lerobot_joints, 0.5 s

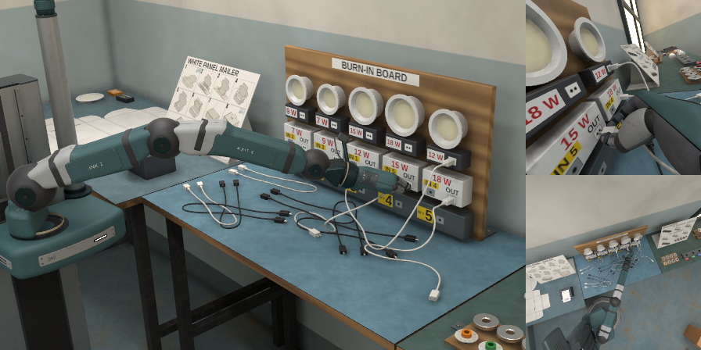R joints -46 66 44 2 70, 651 666 111, 6 87 -48, 100 -5 3, 3, tips 16 35 124, 15 61 126, 7 45 62. Torso joints 473. Base. Camera 1548 -674 802, -67 64 -38, 71 70 -5
{"j1.pos": -46.0, "j2.pos": 65.9, "j3.pos": 44.0, "j4.pos": 1.9, "j5.pos": 70.2, "grip.pos": 3, "thumb_x.pos": 15.8, "thumb_y.pos": 34.6, "thumb_z.pos": 124.1, "index_x.pos": 15.4, "index_y.pos": 60.6, "index_z.pos": 126.0, "middle_x.pos": 6.6, "middle_y.pos": 45.2, "middle_z.pos": 62.1, "t1.pos": 473.3, "forward.pos": 0.0, "left.pos": 0.0, "turn_left.pos": 0.0}

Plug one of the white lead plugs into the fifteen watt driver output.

{"j1.pos": -46.3, "j2.pos": 67.3, "j3.pos": 41.3, "j4.pos": 3.1, "j5.pos": 70.3, "grip.pos": 0, "thumb_x.pos": 17.4, "thumb_y.pos": 44.1, "thumb_z.pos": 121.1, "index_x.pos": 17.4, "index_y.pos": 51.1, "index_z.pos": 123.2, "middle_x.pos": 6.6, "middle_y.pos": 45.2, "middle_z.pos": 62.0, "t1.pos": 473.3, "forward.pos": 0.0, "left.pos": 0.0, "turn_left.pos": 0.0}
